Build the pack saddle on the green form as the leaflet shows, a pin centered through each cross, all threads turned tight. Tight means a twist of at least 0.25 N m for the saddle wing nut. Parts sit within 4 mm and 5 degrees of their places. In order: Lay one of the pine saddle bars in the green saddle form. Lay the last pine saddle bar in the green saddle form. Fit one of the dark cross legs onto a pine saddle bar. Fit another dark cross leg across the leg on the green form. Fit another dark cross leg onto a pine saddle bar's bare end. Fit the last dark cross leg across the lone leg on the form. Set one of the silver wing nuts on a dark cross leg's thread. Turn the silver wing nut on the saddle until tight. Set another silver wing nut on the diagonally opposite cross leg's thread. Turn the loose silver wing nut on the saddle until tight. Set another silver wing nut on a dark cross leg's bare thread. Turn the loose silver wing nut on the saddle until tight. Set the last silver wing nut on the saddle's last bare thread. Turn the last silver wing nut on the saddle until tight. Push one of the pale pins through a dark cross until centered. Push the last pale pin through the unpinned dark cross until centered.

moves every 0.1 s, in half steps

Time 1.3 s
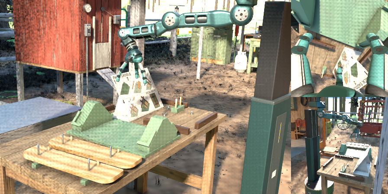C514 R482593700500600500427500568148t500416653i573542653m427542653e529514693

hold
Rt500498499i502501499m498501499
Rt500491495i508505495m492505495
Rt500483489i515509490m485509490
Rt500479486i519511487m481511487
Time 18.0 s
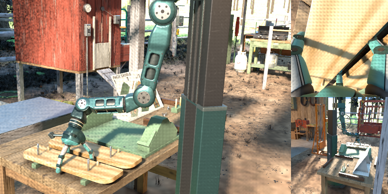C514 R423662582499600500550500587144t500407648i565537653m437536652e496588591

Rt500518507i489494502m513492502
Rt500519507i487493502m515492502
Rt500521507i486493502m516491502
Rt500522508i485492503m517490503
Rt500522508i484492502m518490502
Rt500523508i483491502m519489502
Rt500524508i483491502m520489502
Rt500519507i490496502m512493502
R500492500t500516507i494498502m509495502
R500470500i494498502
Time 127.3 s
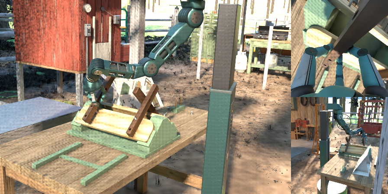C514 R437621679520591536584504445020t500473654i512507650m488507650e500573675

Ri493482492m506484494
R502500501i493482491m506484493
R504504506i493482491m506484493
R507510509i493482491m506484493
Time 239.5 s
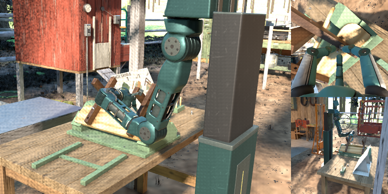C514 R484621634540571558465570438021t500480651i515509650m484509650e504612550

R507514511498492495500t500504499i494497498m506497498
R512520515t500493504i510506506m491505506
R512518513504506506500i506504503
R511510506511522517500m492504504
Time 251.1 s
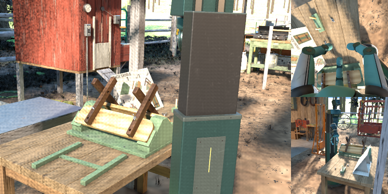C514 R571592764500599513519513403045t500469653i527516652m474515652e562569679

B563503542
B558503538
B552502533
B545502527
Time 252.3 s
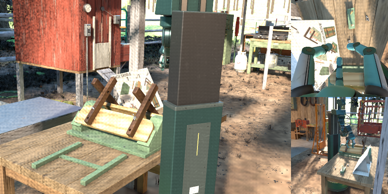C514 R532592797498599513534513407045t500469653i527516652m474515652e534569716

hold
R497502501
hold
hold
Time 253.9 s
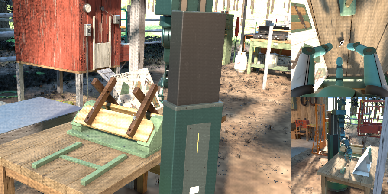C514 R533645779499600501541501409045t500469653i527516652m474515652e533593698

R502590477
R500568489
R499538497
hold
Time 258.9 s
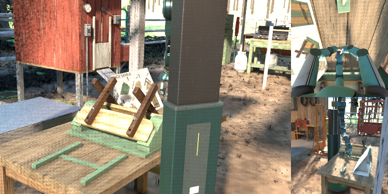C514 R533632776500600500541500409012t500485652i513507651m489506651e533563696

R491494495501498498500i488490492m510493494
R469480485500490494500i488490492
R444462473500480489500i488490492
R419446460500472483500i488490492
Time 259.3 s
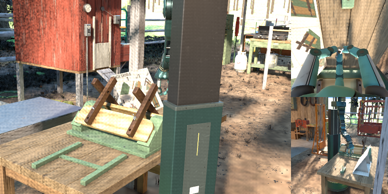C514 R526627773505600500549498413012t500485652i513507651m489506651e530566692

R406436449500468481500t500515492i486488491m512492493
R399430443500466481500t500517491i484487489m514491491
R402428442500466481500t501519489i482486487m516490489
R403430438501468479500t501518490i482486488m516490490
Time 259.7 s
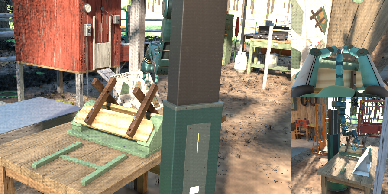C514 R506613761518598505567491427011t500485652i513507651m489506650e520572684

R404432436501468479500i482486487m516490490
R403432432501466479500t501519489i481485486m516490489
R406432430503466480500i481485486m516490489
R408434425505466480500i481485486m516490489
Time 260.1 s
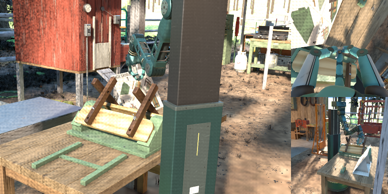C514 R487599748531594513581482444011t500485651i513507651m489506650e510573678

R412436420505464480500t501519489i481485486m517490489
R417440411507462481500t501520489i481485486m517489489
R426448404510458483500t501520489i480484486m517489489
R438460389512454483500t501520489i480484486
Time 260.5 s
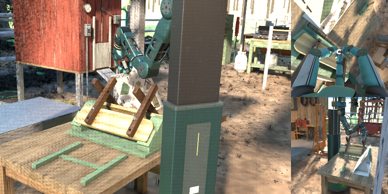C514 R471588729536588529590474466011t500485651i513507651m489506650e501574671

R456476378514450486500t501520489i481484486
R481496370514446490500t501520489i481484486m517490489
R498516368515444493500t501519489i481484486
R502530369512446491500t501519489i481484486
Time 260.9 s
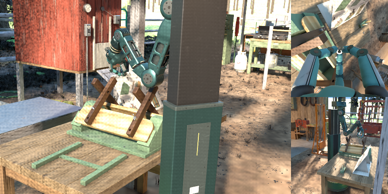C514 R467587703527581551595469499011t500485651i513507651m489506650e506581653

R492540374508448488500t501519489i481484486m516490490
R474544376507452481500t501520489i481484486m517490490
R458546381507456475500t501520489i481484486
R442548388504460470500t501520489i481484486
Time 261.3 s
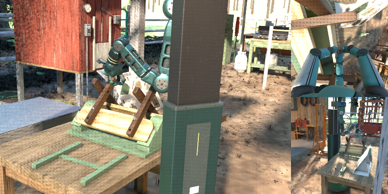C514 R463594682520576562587458524011t500485651i513507651m489506651e518584641

R429552396501462467500t501519489i481484486m516490489
R414552408499464461500i482484487m516490490
R405554428492466457500t501519490i482484487m515491490
R398554459485468452500t501519490i482484487
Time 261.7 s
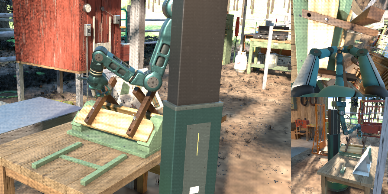C514 R447604663522570568564437544011t500485651i513507651m489506651e504582637

R403552487478470450500t501519490i482484487
R415546512473474452500t501519490i483484487m515491491
R432542531470476453500t501518490i483485487m514491491
R462538542475482463500t501518490i484485488m514491492
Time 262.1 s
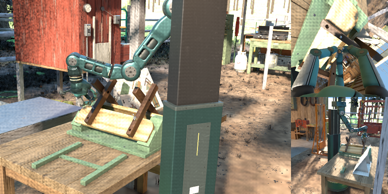C514 R430614663535570562530429564011t500485652i513507651m489506651e480571639

R492536542481488476500t501518490i484485488m513492492
R506526530490494488500t501518490i484485488m513492492
Rt501517491i485485489m512492493
R503502503t501513494i490488493m506496497
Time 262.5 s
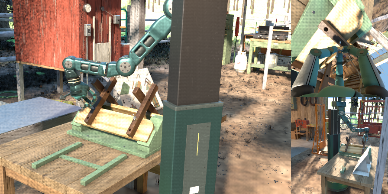C514 R429619669540571558517432571012t500485652i513507651m489506651e474566643

Ri490488493
Rt501514493i490489493
Rt501514493i490489493m506496497
R497502501498500499500t501513493i491489493m505496497
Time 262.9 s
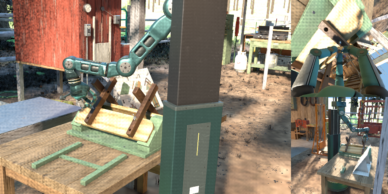C514 R429620670540571558518432571012t500485652i513507651m489507652e475567643

R493512508494498498500t501513493i491489494
R490522516491496497500t501513493i491489494m505496497
R496522518492496497500t501513493i491489494m505496497
R503514514496496499500t501513493i491489493m506496497
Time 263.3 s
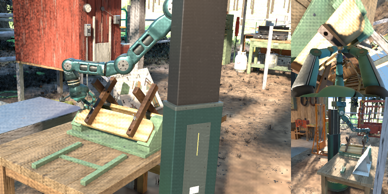C514 R428623672540573556515435575012t500485652i513507651m488507651e472565645

R507508509497498501500t501513493i491489493m506496497
R509504505t501514493i490489493
R506502502t501514493i490488493m506496496
R506502502t501514493i490488493m507495496
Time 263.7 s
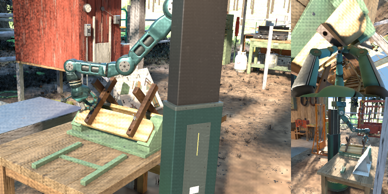C514 R429624673540573555515436575012t500485652i513507651m488507651e474566646

Rt501514493i490488493m506496497
R503502503t501514492i490488492m507495496
R499502504t501514492i490488492m507495496
Rt501515492i490488492m507495496
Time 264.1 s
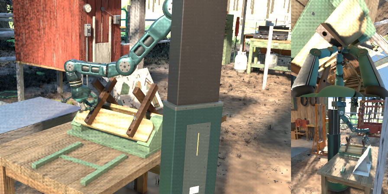C514 R429625674540573555514436575012t500485652i513507651m488507651e474566646

R497502501t501515492i489487492m508495496
R498502499t501517491i487486491m511493494
R500502500t501517491i487486491m511493494
R502502501t501518490i486486490m512492493
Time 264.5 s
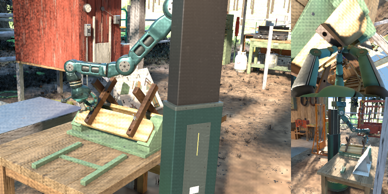C514 R429625674540573555515436575012t500485652i513507651m489507651e474566646

R503504503t501519489i484484488m514491491
R502506505t501519489i484484488
R502506505t501516491i488486491m509494495
R501504503502504501500t501516491i488486491m508494495
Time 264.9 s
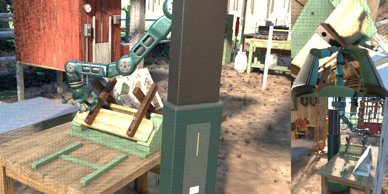C514 R430626674540573555515436575012t500485651i513507651m489506651e475566647

R499502502507512509500t501517491i487486491m509494495
R500500500512522519500t501517491i487486490m510494494
R500500500515528524500t501517491i487486490m510493494
R500500500514526520500t501519490i485485489m513492493
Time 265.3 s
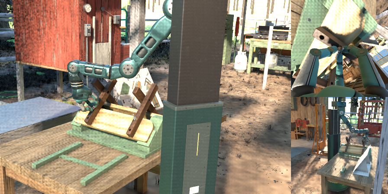C514 R430626675539574555531433568012t500485651i513507651m489507651e478569646

R500500500509514512500t501519489i485485488m513492492
Rt501519489i485484488m513491492
Rt501519489i485484488m513492492
R500500500502500501500t501519489i485484488m513492492
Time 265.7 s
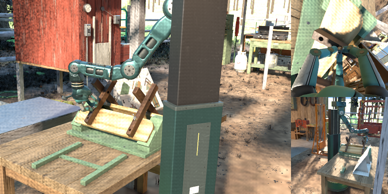C514 R430626674539573555538432563012t500485651i513507651m489506651e480570645

Rt501519489i484484488m513492492
Rt501520489i484484488m513492492
Rt501513493i489490493m509494495
Rt500503499i497497499m502499499
Rt500499500i501500500m499500500
Rt500499500i501501500m499501500
Rt500499500i502501500m498501500
Rt500498500i502501500m498501500
Rt500493499i507504500m492505500
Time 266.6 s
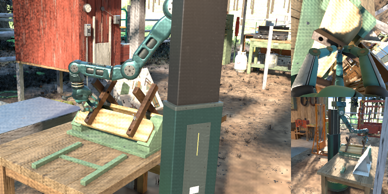C514 R430626674539573556539432562017t500482652i515509651m487508651e480570645

Rt500486500i514508501m486508501
Rt500489500i514508501m488507501
Rt500493501i508504501
Ri502501500
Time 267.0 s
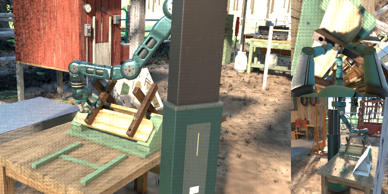C514 R430626674539573556539432562045t500470652i528516652m474515652e480570645

hold
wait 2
R498498499
R496494494
R493488491
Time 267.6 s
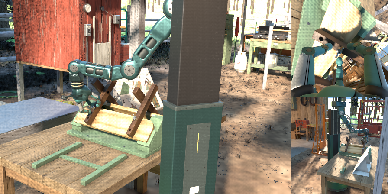C514 R430626674539573556539432562046t500469653i528516652m473515652e480570645

R490484486
R496482482
R516486472499498496500
R536492466501496492500
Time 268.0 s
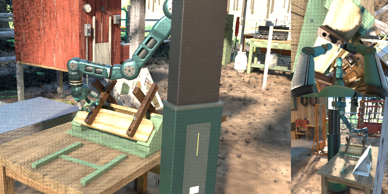C514 R430622670539573556538432563046t500469653i528516652m473515652e480570643

R540494465503494492500
R534498476502496494500
R524512498
R517524510
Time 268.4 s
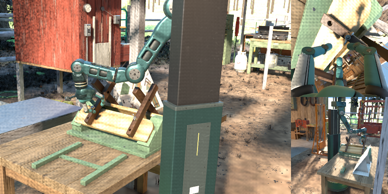C514 R437623666540571558533430563046t500469653i528516652m473515652e485574641

R508528501
R500526483
R487526478
R478524486i498499500
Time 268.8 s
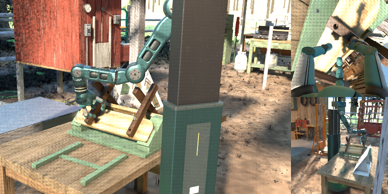C514 R436628664541570558533429562047t500469653i529517652m473515652e485574640

R467520497
R464510504
R469492497i499499500
R480472497i502501501
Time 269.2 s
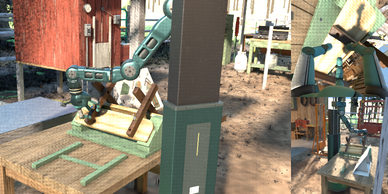C514 R430629663541571558533429563044t500469653i525515652m473515652e479570640

R493456519i502501501
R506458543
R516486544i501501500
R520510528
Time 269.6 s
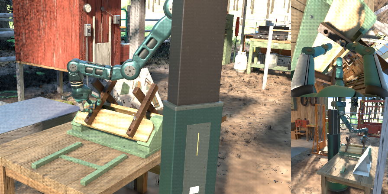C514 R432623670540571558533430563045t500469653i527515653m473515652e480570642

R528512506
R532504488
R529508472
R518518466
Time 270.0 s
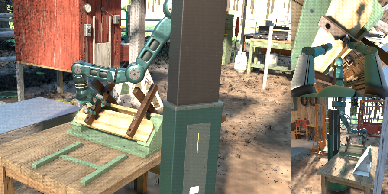C514 R437625667540571558533430563049t500469653i532518653m473515652e485574642

R501528468
R483532477i493496499
R463528491i493496499
R457514502
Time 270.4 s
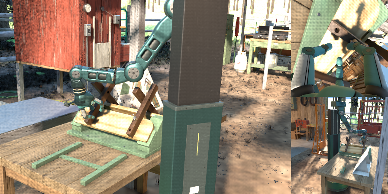C514 R434630664541570558534429562044t500469653i525515652m473515652e483572640

R463494495
R479474494i502501500
R494456517i503502501
R507458541i503502501
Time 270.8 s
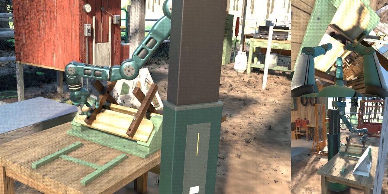C514 R430624666540571558533430563044t500469653i525515652m473515652e479570640

R514486543
R519512530
R527512508
R533504486
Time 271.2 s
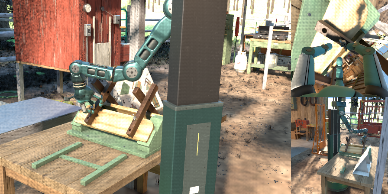C514 R435624670540571558533430563046t500469653i527516653m473515652e482572643

R528508470
R518518466
R501528468i496497498
R483532477i494496498
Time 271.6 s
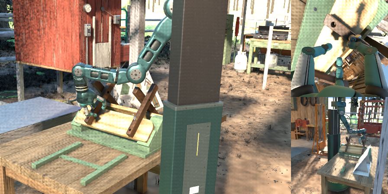C514 R438628665541570558534429562048t500469653i530517653m473515652e486574640

R462528493i494496498
R457514502
R464494494
R479474494
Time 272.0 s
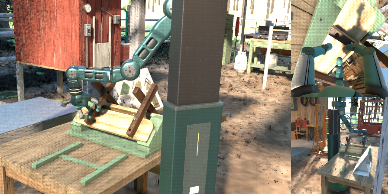C514 R431630664541570558533429562043t500469653i524514651m473515652e479570640

R493456519i502501501
R506458543i502501501
R514486543i502501501
R520512528
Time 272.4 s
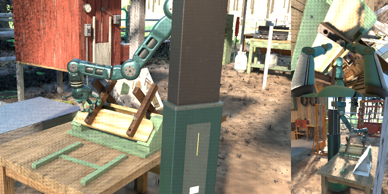C514 R431623669540571558533430563045t500469653i526515652m473515652e480570643

R528512506
R533504486
R530508470
R518518466
